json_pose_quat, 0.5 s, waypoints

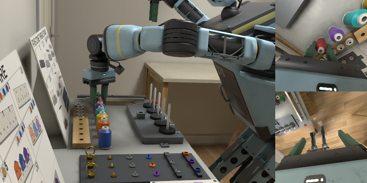R 406 -148 336, 0 0 -100, 0 -100 0, 110. L 613 157 40, -1 0 -100, 75 66 0, 34. Base. Camera 573 1288 383, -8 -96 -25, -100 7 7
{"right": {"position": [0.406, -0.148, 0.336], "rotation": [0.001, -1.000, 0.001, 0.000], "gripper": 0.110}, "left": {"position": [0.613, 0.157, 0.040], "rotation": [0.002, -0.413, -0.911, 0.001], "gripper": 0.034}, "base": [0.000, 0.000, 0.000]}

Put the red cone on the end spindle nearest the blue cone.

{"left": {"position": [0.592, 0.179, 0.119], "gripper": 0.023}}
